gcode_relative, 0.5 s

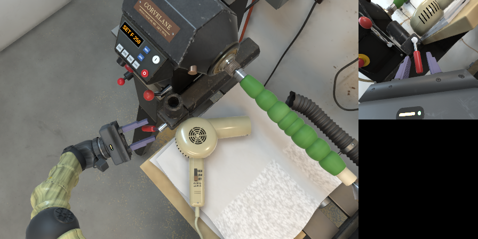R 570 156 898, 38 -91 15, -75 -40 -52, 42. Camera 338 53 1782, 29 2 -96, 5 -100 -1

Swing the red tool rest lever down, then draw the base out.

G91 G1 X-21.6 Y58.8 Z12.1
